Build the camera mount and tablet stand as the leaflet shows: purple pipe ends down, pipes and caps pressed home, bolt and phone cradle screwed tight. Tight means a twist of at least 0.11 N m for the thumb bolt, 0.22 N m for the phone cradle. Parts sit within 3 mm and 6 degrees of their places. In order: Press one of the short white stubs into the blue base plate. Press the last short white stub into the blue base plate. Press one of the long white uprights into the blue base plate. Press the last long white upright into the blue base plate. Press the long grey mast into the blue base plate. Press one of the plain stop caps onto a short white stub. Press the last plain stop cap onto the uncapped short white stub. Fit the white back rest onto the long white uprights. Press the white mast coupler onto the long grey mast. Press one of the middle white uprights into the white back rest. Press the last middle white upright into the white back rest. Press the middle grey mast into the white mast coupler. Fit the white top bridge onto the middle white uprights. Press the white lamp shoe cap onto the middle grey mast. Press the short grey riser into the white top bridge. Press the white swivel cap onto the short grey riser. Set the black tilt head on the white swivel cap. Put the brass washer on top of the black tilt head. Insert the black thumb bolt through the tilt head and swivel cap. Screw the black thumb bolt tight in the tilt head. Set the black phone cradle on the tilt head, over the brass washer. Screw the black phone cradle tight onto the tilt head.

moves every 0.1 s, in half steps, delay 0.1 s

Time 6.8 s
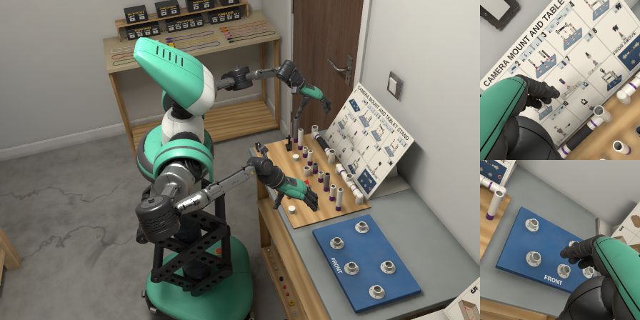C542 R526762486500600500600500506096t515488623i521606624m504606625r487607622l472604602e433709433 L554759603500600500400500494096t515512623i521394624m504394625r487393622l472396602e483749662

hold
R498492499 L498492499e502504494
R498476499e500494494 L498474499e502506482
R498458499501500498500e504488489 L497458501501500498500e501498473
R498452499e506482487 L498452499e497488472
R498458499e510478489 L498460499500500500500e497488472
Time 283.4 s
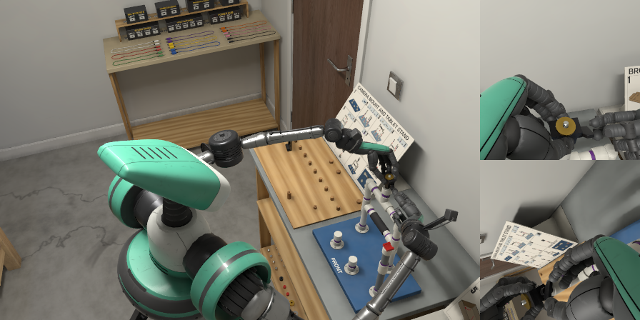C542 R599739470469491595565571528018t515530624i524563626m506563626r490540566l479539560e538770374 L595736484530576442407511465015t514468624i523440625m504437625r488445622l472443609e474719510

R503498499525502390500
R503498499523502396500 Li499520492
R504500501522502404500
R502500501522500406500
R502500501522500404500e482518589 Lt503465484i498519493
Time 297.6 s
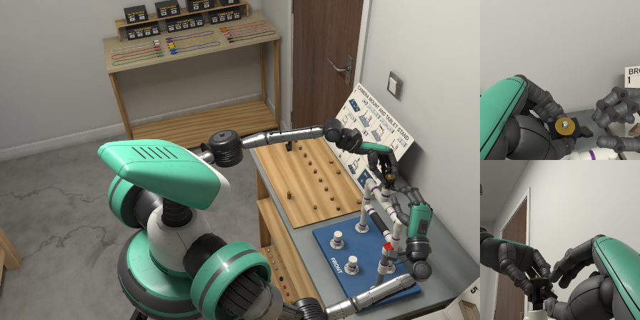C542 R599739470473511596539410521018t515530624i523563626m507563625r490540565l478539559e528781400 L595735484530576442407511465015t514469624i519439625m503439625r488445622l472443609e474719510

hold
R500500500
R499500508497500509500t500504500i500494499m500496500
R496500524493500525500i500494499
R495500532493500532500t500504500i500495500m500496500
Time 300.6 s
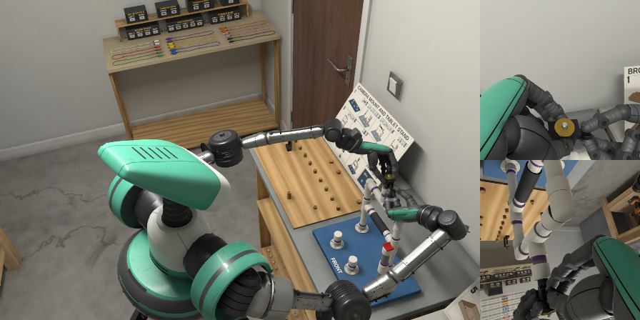C542 R597740475485491598437577498000t515539624i523553625m507554625r490543556l478542551e550754394 L595735483530576442407511465015t512469624i519440625m505438625r488444622l472443609e474719510

Rt501514495i499493498m499494497
Rt500507498i499497499m499497499
Rt500499500i499500500m500501500
Rt500499500i500501500 Lt504465485m500515492
Rt500499500i500502500m501502500
Rt500499500i500503500m500502500
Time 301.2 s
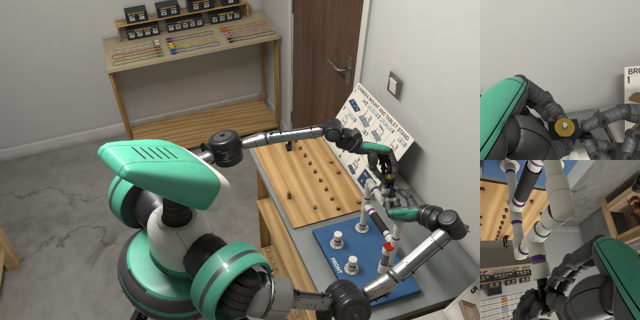C542 R597740475485491598437578498004t516536624i523555625m507556625r490543556l478542551e550754394 L595735483530576442407511465015t513469624i519440625m504438625r488445622l472443609e474719510

Rt500497500i500504500m500504500
Rt500494500i500507500m500506500r500498504l500499504
Rm500505500r500499503l500499503
Rr500498507l501498506
Rm499502501r500499504l500500503
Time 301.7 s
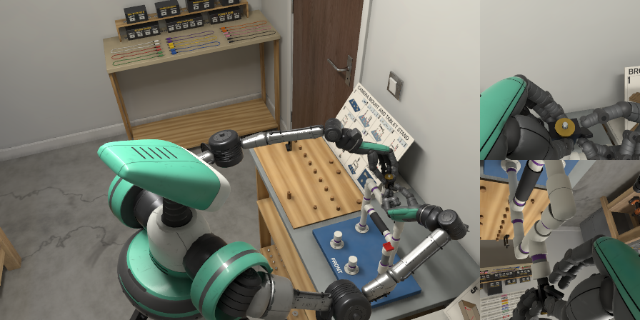C542 R597740475485490598437578498016t515531624i523562625m507562625r490542559l478541554e550754394 L595735483530576442407511465015t513469624i519440625m504438625r488445622l472443609e474719510

R501500498r500500504l500500503
R501500496501500498500r500500502l500500502 Lt504465484m501514493
R505500487500500494500r500500502
R507500475501500490500e502500471
R507500475509502461500r500500501l501500501e497506446
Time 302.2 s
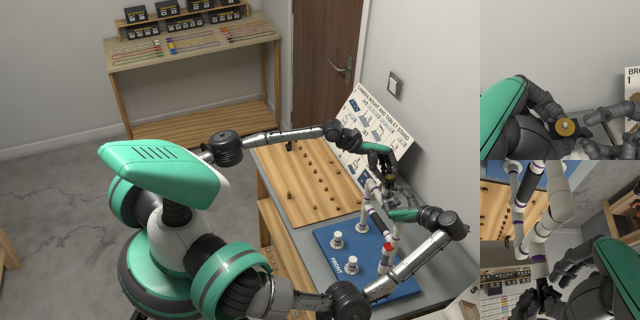C542 R598740473485490598440580499018t515530624i523563625m506564626r490541565l478540558e550755391 L595735484530576442407511465015t514469624i519440625m504439625r488445622l472443609e474719510

R506502483518500422500r500499501e487522434
R504500493524500394500e477536439
R503502499524500388500l500499501e468550453
R504498499524502386500
R504498499524502386500
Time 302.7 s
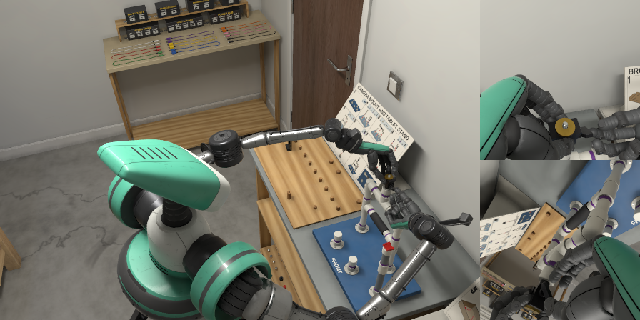C542 R598740470476488596512598515018t515530624i523563625m506564626r490540566l479539559e546761380 L595735484530576442407511465015t514469624i519439625m504439625r488445622l472443609e474719510

R504496499526500388500
R502496501526500388500
R503498499526502388500
R503498499526502388500
R503498499524502392500
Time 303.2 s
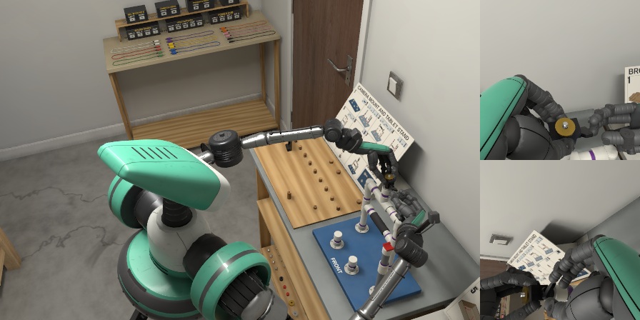C542 R598739470466496594587537533018t515530624i523563625m506564626r490540566l479539560e534774373 L595735484530576442407511465015t514469624i519439625m504439625r488445622l472443609e474719510

R503500499524502400500
R502500501522502406500
R502500501522502406500
R502500501522500406500e487512593
R500500500524500400500
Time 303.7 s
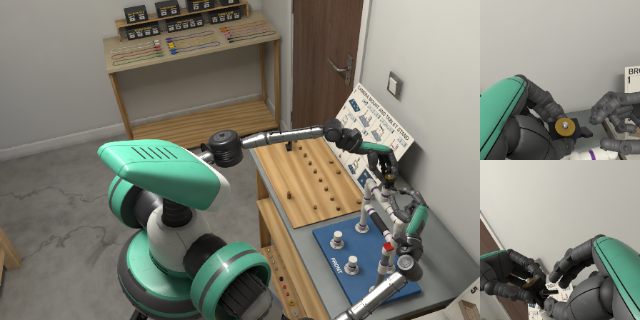C542 R599739470468507594581450531018t515530624i523563625m506564626r490540566l479539560e525784385 L595735483530576442407511465015t514469624i519439625m504439625r488445622l472443609e474719510

R497500501523500396500
R500498500517500427500
R500498500509500469500
hold
hold
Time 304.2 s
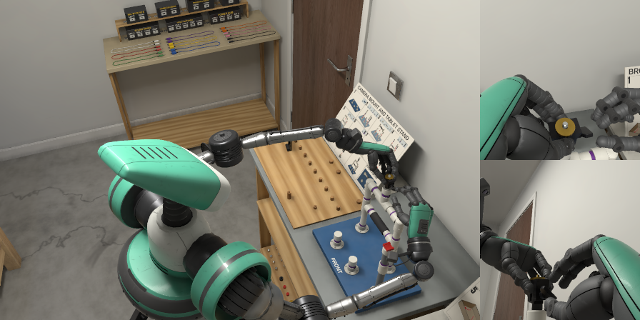C542 R598739470473510596539410520018t515530624i523563625m506564626r490540566l479539560e528781400 L595735484530576442407511465015t514469624i519439625m504439625r488445622l472443609e474719510

hold
hold
R499500516493500525500t500505500i500495500m500494500 Lt502465485m501513494
R495500532488500549500
R495502528490500541500t500505500i500495500m500494500
R497500514496500518500t499504500i500495500m500494500
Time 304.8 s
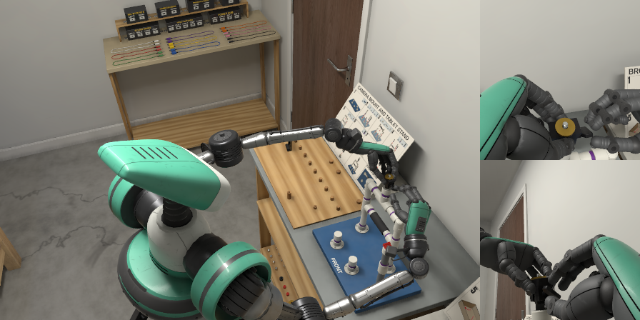C542 R598739474471510595553419525011t516533624i523559626m506559626r490540566l479539560e526782399 L595735484530576442407511465015t514469624i519439625m504439625r488445622l472443609e474719510

R501500504500500506500t499504500i500495500m500494500
R502500501499500508500t500504500i500494500m500499499
R502502501491500537500t500501500i500497500m500498499e500506451
R501500503484500571500t501507497i499497498m500494497l500500499e516494387
R499502502480500588500t502514495i499495497m499490496r500500497l501500497e528474364
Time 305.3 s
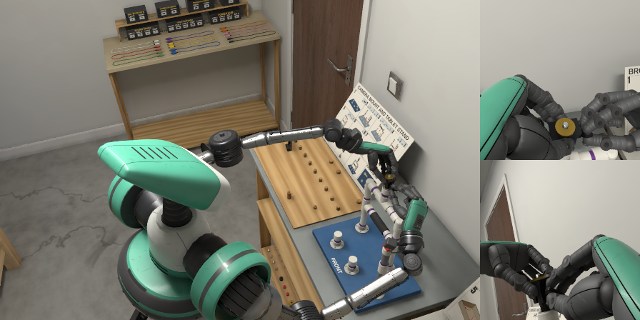C542 R598739475469508595572436529003t515537625i524553626m507556626r490540566l479539560e526783388 L595735484530576442407511465015t514469624i519440625m504439625r488445622l472443609e474719510

R497504501481500591500t502518493i498494497m499490495
R497502501482498589500t502516494i498493497r500500497l501501497
R497502503480498588500m499490495r500500497l501501497
R497502503479498592500
R497502503477498598500i499492497r500500497l500500498
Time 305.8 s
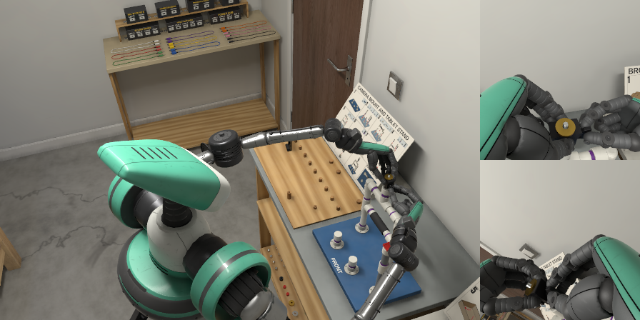C542 R598740475466498594593512534000t515539624i523554625m506555626r490540561l479540555e536769365 L595735484530576442407510465015t514469624i519440625m504439625r488445622l472443609e474719510

R497502503476498608500
R497502503472498617500r500501497l500500498
R495502502471498621500
R495500502473498622500 Lt504465484i501521490r500501500
R495500502473498622500r500501499l500501499
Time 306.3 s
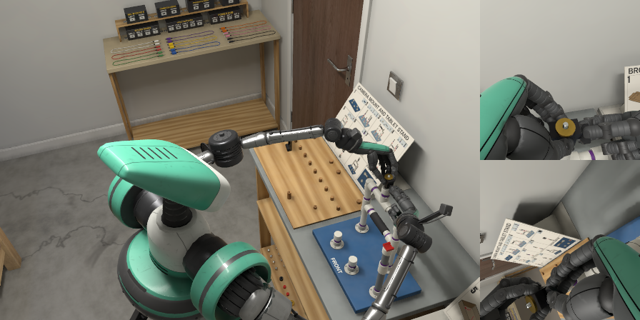C542 R598740475472489595547585523000t516539624i524554625m506554625r490541558l479540553e544759367 L595735483530576442407511465015t513469624i519440625m504439625r488445622l472443609e474719510

R495498502473498622500
R493498502473496622500e530458565
R493496502476496612500t500515494m500491496r499501499l500501499
R495496502485498569500
R497496503495498526500
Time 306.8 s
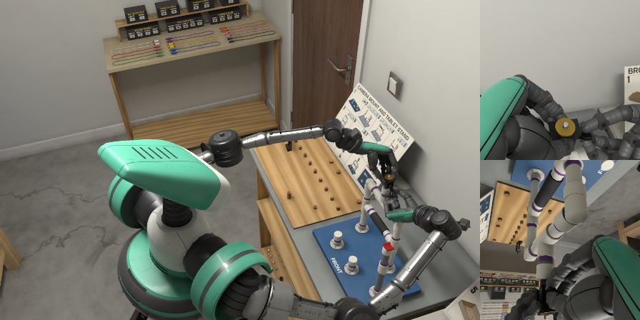C542 R597740475485490598441581499001t516538624i524553625m506554625r490542557l478541551e552748384 L595735483530576442407511465015t513469624i519440625m504438625r488445622l472443609e474719510

hold
hold
Rt499512496i499496498m499495498
Rt500503499i500499499m500498499
Rt500499500i500501500m500501500
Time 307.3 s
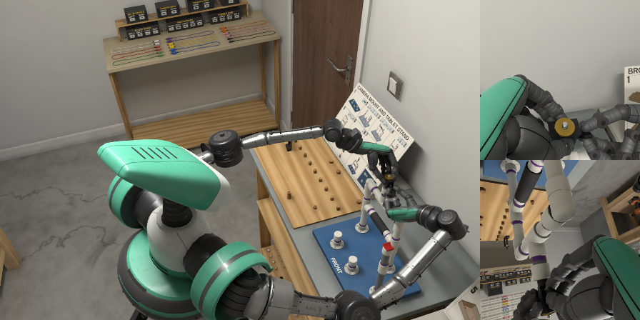C542 R597740475485491598437578498001t516537624i524553625m506554625r490542556l478542551e552748384 L595735483530576442407511465015t513469624i519440625m504438625r488445622l472443609e474719510

Rt500499500i500501500m500502500
Rt500499500i500502500m500503500
Rt500498500i500503500m500503500
R500500500t499494500i500508500m500508500r500499502l500499501
Rt499493499r500500504l500499504
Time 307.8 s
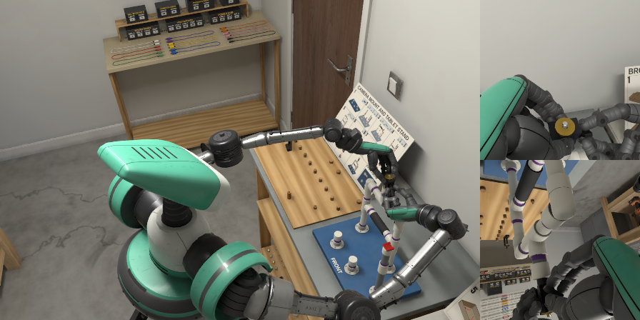C542 R597740475485490598437578498007t516534625i524555625m506556625r490542556l478542551e552748384 L595735483530576442407511465015t514469624i519439625m504438625r488446622l472443609e474719510

Rt499496500r500499503l500499503
Rt499500500i500503500r500499506l501499505
Rl500500503
R501500498r500500504l500500503
R502500494501500498500i500500501r500500502l500500502
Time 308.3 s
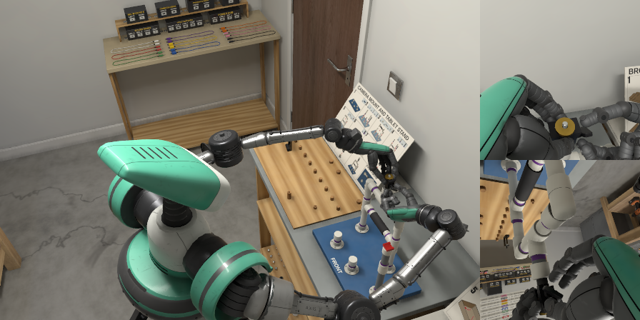C542 R597740475485490598438578498019t515530624i524563625m506563625r490540563l478540557e552748384 L595735483530576442407511465015t514469624i519439625m504438625r488446622l472443609e474719510

R506500483500500494500r500500502
R507500473505500480500
R508500477513500443500l501500501
R506502487521502408500
R504500495523502390500l501499501
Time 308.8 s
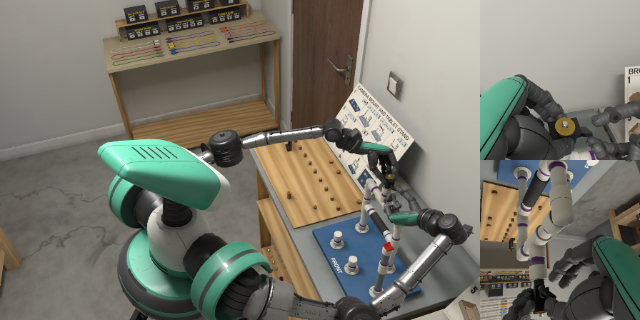C542 R598740471483489598453588502018t515530624i524563626m506563625r490540566l478540559e551750379 L595736483530576442407511465015t514469624i519439625m504438625r488446622l472443609e474719510

R503498499524500388500
R502498501524500388500e468524438
R504498501526500388500
R503496499526502386500
R503496499526502386500
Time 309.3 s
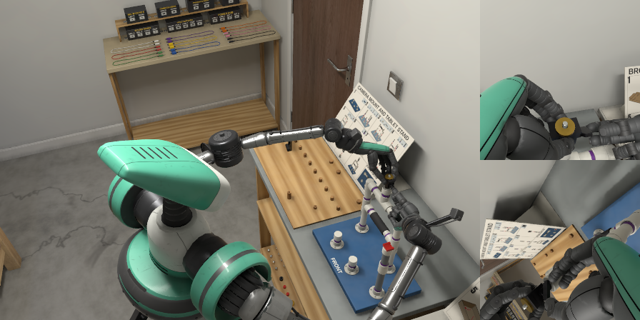C542 R598740471470490595555579526018t515530624i524563626m506563625r490540566l479539560e542759361 L595735483530576442407511465015t514469624i519439625m504438625r488446622l472443609e474719510

R503498499525502390500
R503498499524502394500
R503498499524502398500
R504498499523502402500e450588591
R504500499522502406500e448584626
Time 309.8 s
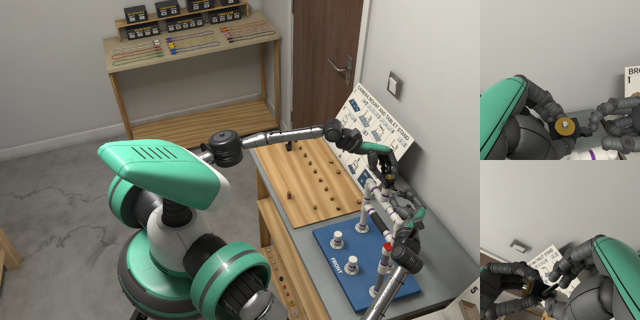C542 R598739470466500594594503534018t515530624i524563626m506563625r490540566l479539560e533772364 L595735483530576442407511465015t514469624i519439625m504438625r488446622l472443609e474719510

R502502501521502408500e458560640
R499502502522500404500
R497502501523500396500
R498498499521500402500
R500498500514500439500
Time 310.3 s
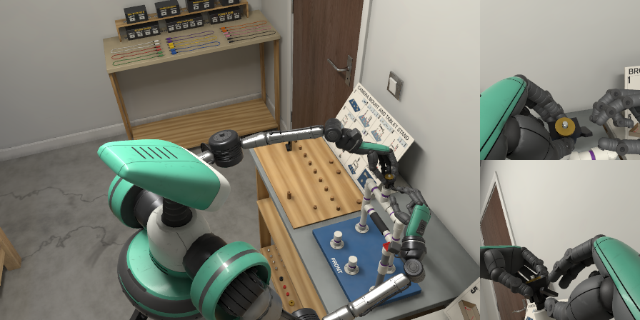C542 R598739470470509595561425526018t515530624i524563626m506563625r490540566l479539560e526783394 L595736484530576442407511465015t514469624i519439625m504438625r488446622l472443609e474719510

hold
hold
R500500500
hold
R500500506497500509500t500504500i500495500m500496500
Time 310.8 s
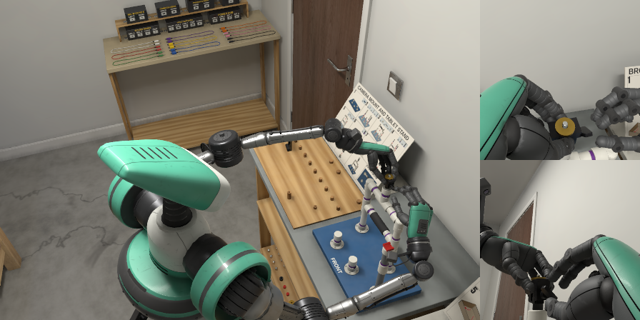C542 R598739470473510596539410521018t515530624i524563626m506563625r490540566l479539560e528781398 L595736483530576442407511465015t514469624i519439625m504438625r488446622l472443609e474719510

R497500520492500535500t500505500i500494500m500495500
R494502530488500553500i500493499m500495500
R494500523493500540500t500504500i500493499m500495500
R498500512497500516500t500504500i500498500m500495500
R501502504499500504500t500504500m500495500
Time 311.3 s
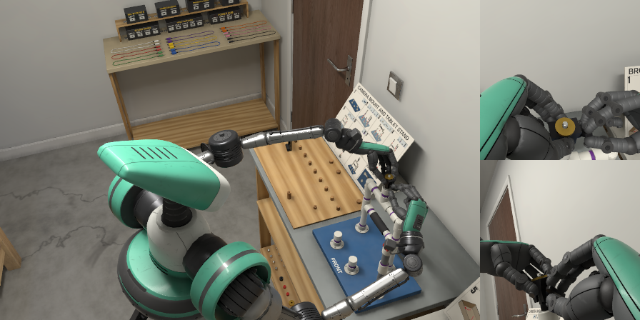C542 R597739475470508595561425526005t515536624i524555625m506557626r490540566l479539560e525783396 L595735483530576442407511465015t514469624i519439625m504438625r488446622l472443609e474719510

R501502503495500513500t500504500i499501500m500500499
R502500501489500545500t500502499i499498499m500498499e503500442
R499500502483500574500t501507497i499494498m500495497r500500499l500500499e521482383
R499502502483500587500t501513495i498491497m499491496r500500497l500500497e534460364 Lt502465485i501522491r500499500
R497504501482500589500t502516494i498491497m499490496l501500497
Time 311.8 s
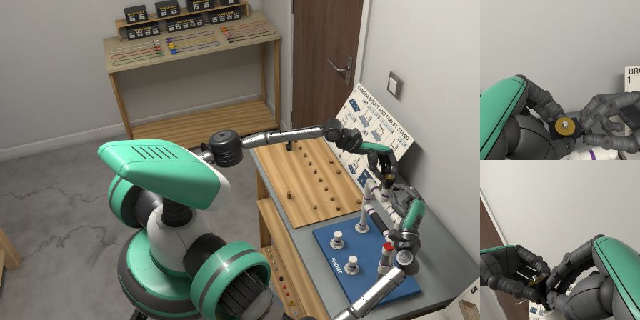C542 R598739475467506594584455532002t515539624i524554625m507556625r490540566l479539559e527782384 L595736483530576442407511465015t514469624i519439625m504438625r488446621l472443609e474719510

R497502503483498587500r500500497
R497504503480498590500r500500497l501501497
R497504503478498594500
R497502503476498600500r500500497l500500498
R496504505476498608500r500501497l500500498
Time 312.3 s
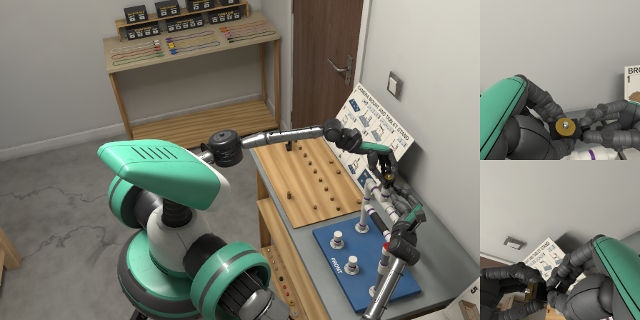C542 R598740475467495594588535533000t515539624i523554625m506556626r490540561l479540555e538765362 L595735483530576442407510465015t514469624i518440625m504439625r488446621l472443609e474719510

R496502505472498617500
R495502502473498622500
R495502502473498622500t500515494r500501498l500501498
R495500502474496620500
R492498504474496620500
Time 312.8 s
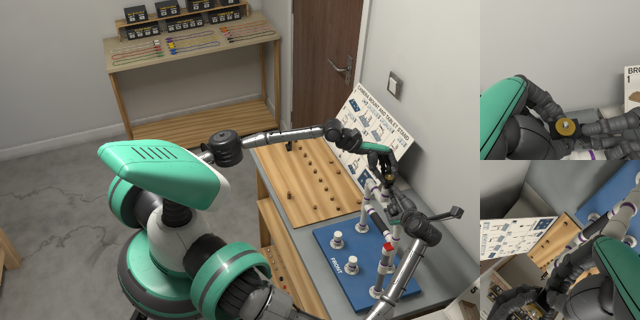C542 R598740475479487597501599513000t516538624i523553625m506555625r490541557l478541552e549752371 L595735483530576442407511465015t514469624i518439625m504439625r487445621l472443609e474719510

R492496504474496620500i499494497r499501499l500501499e527466570
R493496502479496605500
R495496502488498559500
R497496503497498520500
hold
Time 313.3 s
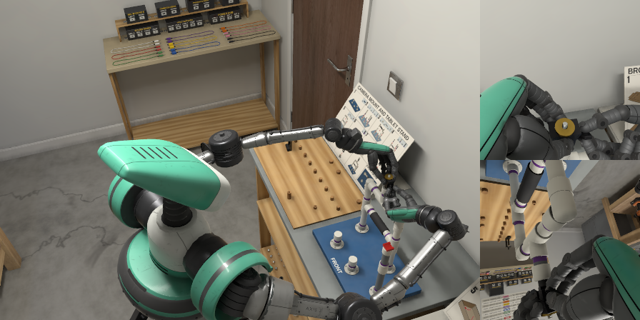C542 R597740475486491599437578498001t516538624i524553625m506554625r490542556l478542551e552747382 L595735483530576442407511465015t513469624i518440625m504438625r488445621l472443609e474719510

hold
Rt499510497i499497499m500496498 Lt505465484r500501499
Rt500502500i500499500m500499500
Rt500499500i500501500m500501500
Rt500499500i500501500m500502500 Lr500499501
Rt500499499i500502500m500503500
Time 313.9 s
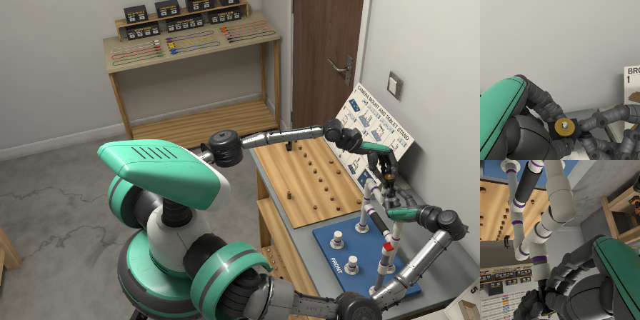C542 R597740475486490599437578498003t516536625i524554625m506554625r490542556l478542551e552747383 L595735483530576442407511465015t514469624i518439625m504438625r488446620l472443609e474719510

Rt500498499i500503500m500503500
R500500500t499494499i500507500m500507500r500499502l500499502 Lt503465485r500501500
Rt499494500i500507500r501497503l500499503
Rt499497500r500499506l501497504
Rm500502500r500499504l501499505
